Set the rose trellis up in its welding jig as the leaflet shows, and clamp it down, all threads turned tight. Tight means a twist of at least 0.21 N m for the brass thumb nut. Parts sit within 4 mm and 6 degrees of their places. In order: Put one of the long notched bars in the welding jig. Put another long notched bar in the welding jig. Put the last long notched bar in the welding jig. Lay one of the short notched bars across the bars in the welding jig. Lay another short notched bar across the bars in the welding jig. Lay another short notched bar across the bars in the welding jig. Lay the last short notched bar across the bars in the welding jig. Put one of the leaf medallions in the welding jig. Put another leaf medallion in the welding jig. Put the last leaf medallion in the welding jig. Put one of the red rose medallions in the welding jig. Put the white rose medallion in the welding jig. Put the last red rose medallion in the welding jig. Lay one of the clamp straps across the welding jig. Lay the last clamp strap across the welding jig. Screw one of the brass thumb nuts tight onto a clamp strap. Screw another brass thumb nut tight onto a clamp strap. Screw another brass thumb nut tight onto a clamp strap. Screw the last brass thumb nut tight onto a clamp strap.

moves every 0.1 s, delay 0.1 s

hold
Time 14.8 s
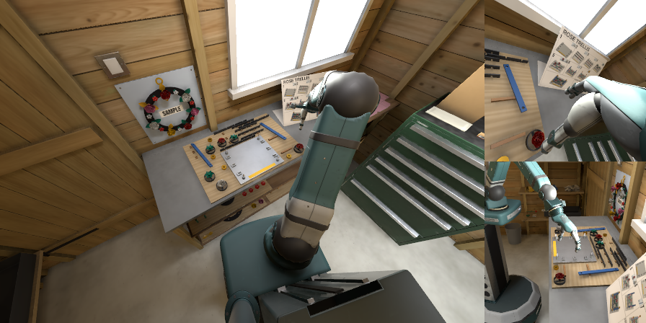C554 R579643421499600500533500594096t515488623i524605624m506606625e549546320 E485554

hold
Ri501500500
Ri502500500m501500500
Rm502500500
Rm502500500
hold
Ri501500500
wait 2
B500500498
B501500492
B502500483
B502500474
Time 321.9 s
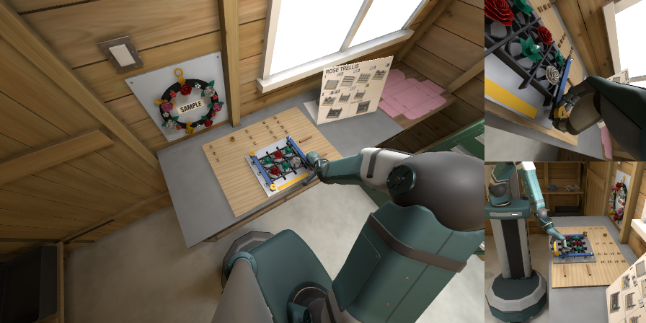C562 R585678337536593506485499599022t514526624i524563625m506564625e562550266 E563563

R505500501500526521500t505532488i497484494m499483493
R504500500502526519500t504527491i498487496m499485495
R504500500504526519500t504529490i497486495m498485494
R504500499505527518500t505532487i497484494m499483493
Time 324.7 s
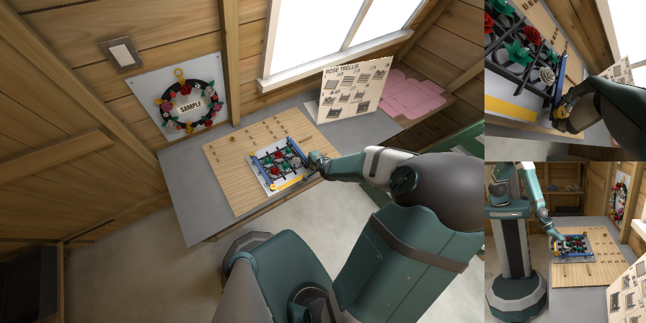C562 R586679337530595502493500600024t515525625i524564626m507564625e562550266 E563563

R500500500500501501500t505541482i497481493m499483492
R500500500500502502500i497480493m499482492
R501499500500507506500
R503499501500513510500
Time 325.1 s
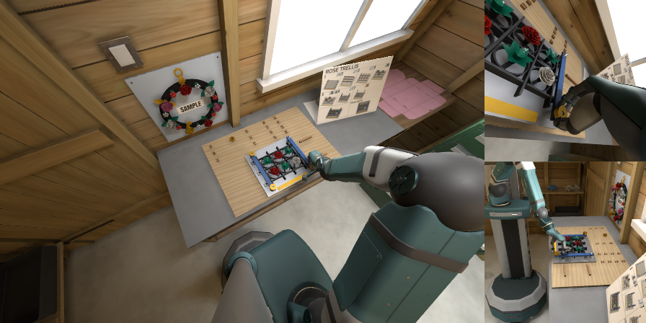C562 R585679337528596501496500600021t513527624i524563625m506563625e562550266 E563563

R504499501500516512500i497480492m500482491
R504499500501517512500t506534486i498483493m500485493
R503500500502517512500t505529490i498486495m500488495
R503500500503517512500
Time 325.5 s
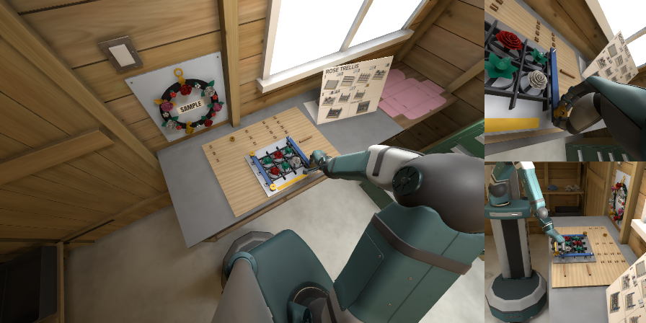C562 R586679337511599498519500598020t514527624i525562625m506563625e563550266 E563563

R503500499503517511500t505529489
R503500499504517511500
R502500499505517511500t505533487i497485494m500486494
R502500499505516510500t505536484i496482493m500484493
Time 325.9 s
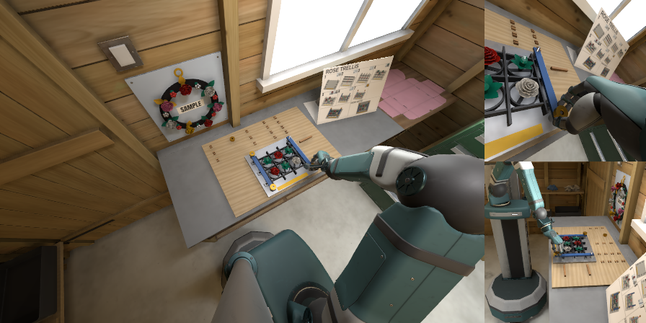C562 R586679336495600503542500591021t515527624i525563625m506563624e565550265 E563563

R502500499503510506500t506540482i496480492m499483492
hold
hold
Rt504531489i497485495m500487495
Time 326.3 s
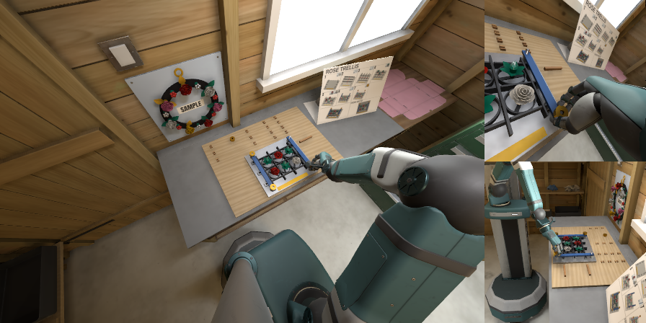C562 R586679336488599507552500585020t515527624i525562625m505563624e565550265 E563563

R500500500500498499500t501511498i499495499m501496499
R501500500499497498500t500499500i500501500m501501500
R500500500498493496500t500497500i500503500m501503500
R497500501495481488500t500496499i500505499m500505500
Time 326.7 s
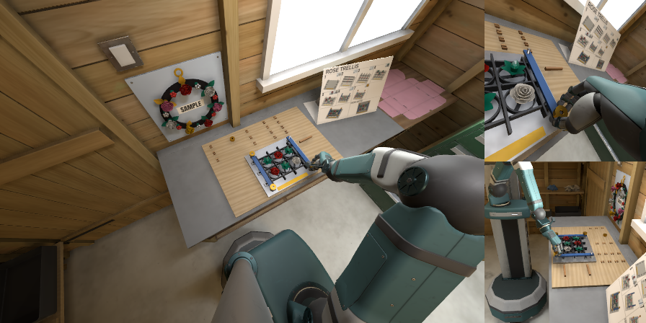C562 R587679336490599506549500587023t516525625i525564626m505564624e565550265 E563563

R495500502493468479500t499497499i499506499m500507500
R494500501493462473500t500499500i499505500m501505501
R494501500496464473500t500505500i499497500m501497501
R496500499498477482500i499497501m501497501
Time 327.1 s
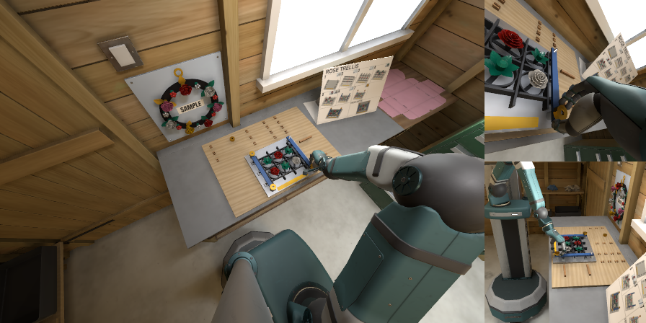C563 R586679336520598499507499600032t515523624i525570625m506570625e563550266 E563563

Rt500505500i499495500m500495500
Rt500499500i500495500m500495500
R500500501500501501500i500499500m500495500
Rt500507499i500497499m500497499
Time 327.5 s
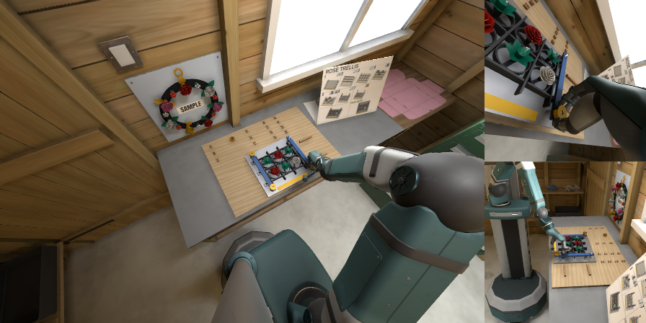C562 R586679336530595502493500600025t515525624i524565626m506565626e562550266 E563563

R500501499500501501500t502524493i498491497m500492496
Rt504537486i497484494m499486493
R500500500500502501500t503530489i498487495m499488494
R501500501500507506500t504529489i498486495m499487494
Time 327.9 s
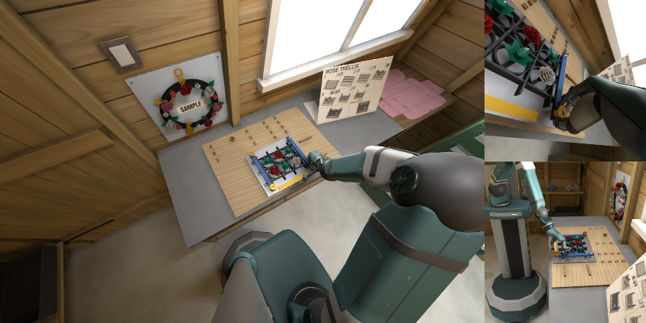C562 R585679336529596501495500600021t515528624i523564625m506564625e562550266 E563563

R503499501500513510500t504532488i498485495m500486494
R503499501501516512500t506535485i497484495m500484493
R503499501502517512500t507539482i497482493m499482491
R503499500502517512500t508540481i497482493
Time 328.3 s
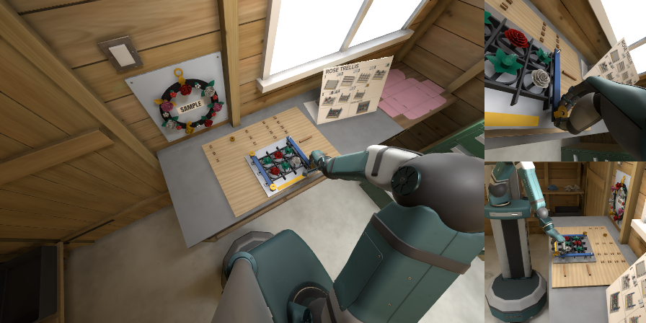C562 R586679337516599498512500599021t512527624i524563625m507564625e563550266 E563563

R504499500502517512500
R504499500503517511500t510539482
R504499499505518511500
R504500499505518511500
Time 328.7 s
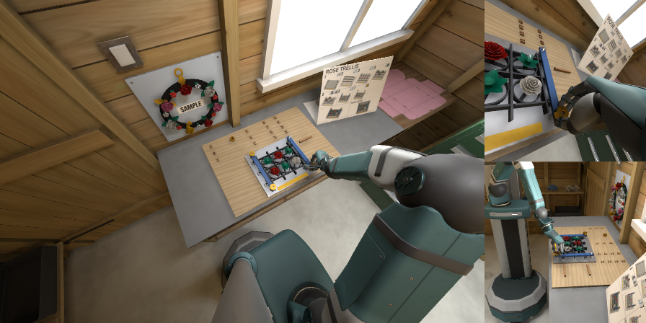C562 R586679337499600500535500594020t511528624i524562625m504563624e564550266 E563563

R504500499505516510500
R503500499503511506500
R502500500502505503500t513539481i496482493
R502500500
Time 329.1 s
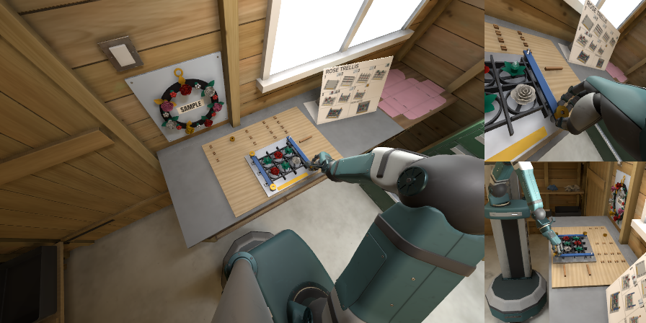C562 R586679336488599507552500586019t510529624i525563625m504563624e565551265 E563563

hold
R502500501500500500500t511530489i497485495m501487495
R501500501500499499500t503511498i499494499m501496499
R501500501499498499500t499499500i501500500m500502500
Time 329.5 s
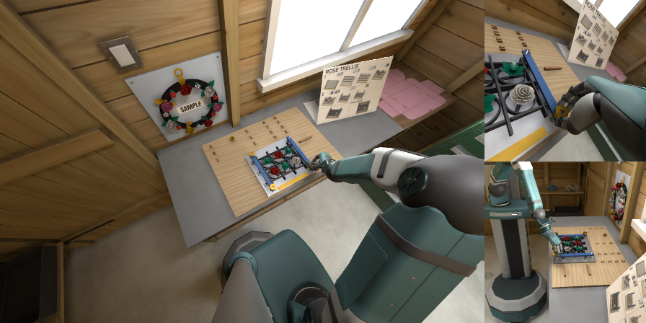C562 R586679336488599507552500585019t511528624i524564625m504562624e565551265 E563563

R500500501499497498500t499497500i500503500m499504500
R500500501498493496500t500496499i500505499m499506500
R498500501495481488500t503496500i500506500m501508501
R496500501493468479500t505497500i500504500m502503501
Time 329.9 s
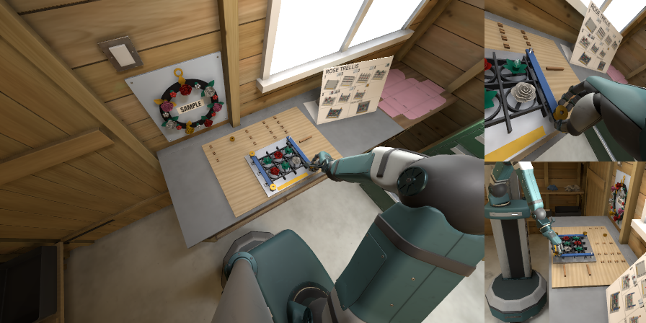C562 R586679337493600504545500589028t510524624i524567625m503567624e565551265 E563563

R494500500494462473500t504499501
R494500499496463473500t503506501i499495500m502496501
R496500499498476482500t501505500m501496500
Rt501506500i500494500m501495500
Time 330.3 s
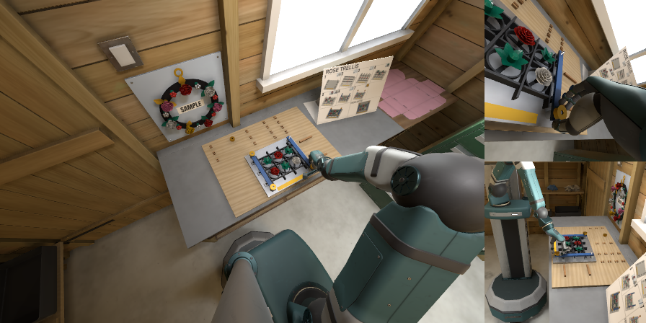C562 R586679336528596501496500600029t515524625i524568626m506568626e563550266 E563563

Rt500501500i500494500m500494500
R500500501500501501500i500499500
Rt501510498i499496499m500497499
R500501499500501501500t503526492i498489496m500491495
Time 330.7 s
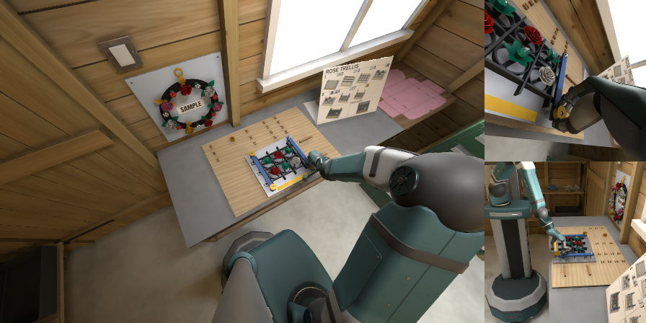C562 R586678337530595502493500600025t515524625i524565626m506564626e562550266 E563563

R500501499500501501500t505540483i497482493m499485491
R500500500500502502500t505541481i497480492m499482491
R501500501500507506500t505541481i497479492m499481491
R503499501500513510500
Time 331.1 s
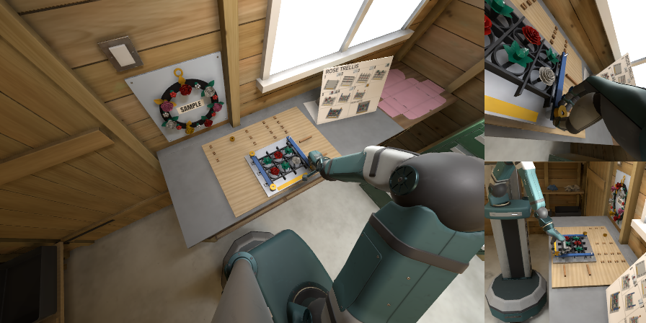C562 R585679336528596501496500600021t515528624i524564625m506564625e562550266 E563563

R503499501501516512500
R503500501501517512500
R503499501502517512500
R503499500503517511500
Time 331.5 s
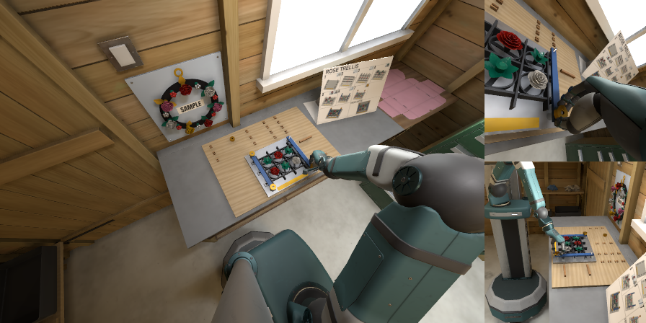C562 R586679337511599498519500598020t512528624i525562625m506564625e563550266 E563563

R503499500504517511500
R504499499504517511500t512540481
R504500499505517511500
R504500499505516510500
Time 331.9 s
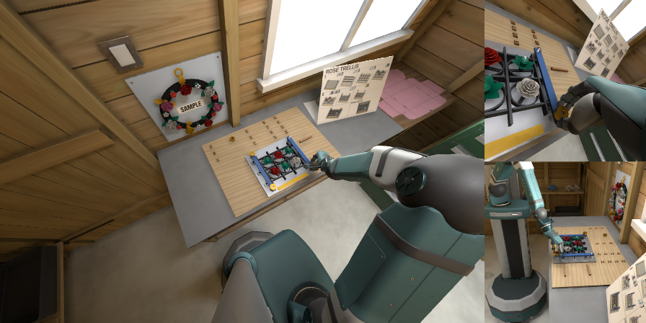C562 R586679336495600502541500591019t508529624i525561625m506564625e565550265 E563563

R503500499503510507500t516539481
R503500499501505503500
Rt519539481
hold
